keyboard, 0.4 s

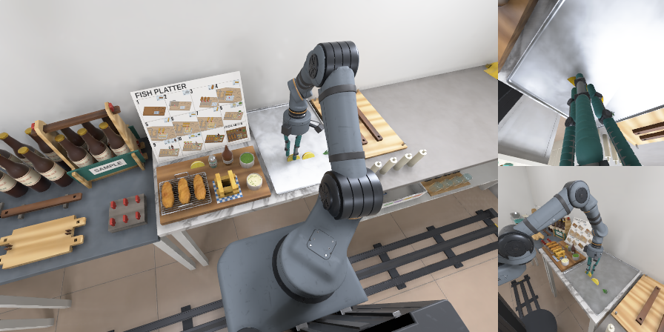R 186 766 563, 6 98 -18, -27 19 94, 26. Base. Camera 802, 0 84 55, 100 0 0

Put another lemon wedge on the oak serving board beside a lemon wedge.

> a40 r78 s5 x5
